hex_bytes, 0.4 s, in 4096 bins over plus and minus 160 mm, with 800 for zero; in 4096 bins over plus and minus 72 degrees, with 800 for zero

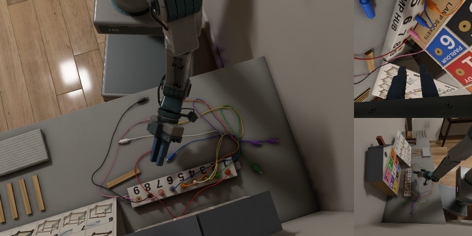R -66 1205 130, -26 36 -89, 62 -65 -44, 20. Camera 1309, -1 98 21, 100 1 0

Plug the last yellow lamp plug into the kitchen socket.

87880F625904699BA7D09
